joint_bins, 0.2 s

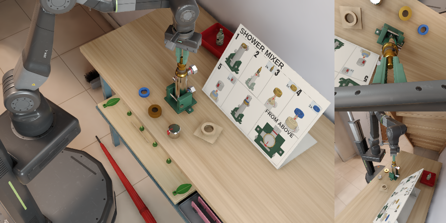R joints 38 33 63 0 84 -52, 449 -391 232, 0 1 -100, -23 97 1, 11. Torso joints 401. Camera -406 -968 1368, 47 35 -81, 60 -80 0

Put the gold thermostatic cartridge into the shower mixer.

128 130 133 128 121 128 0 128
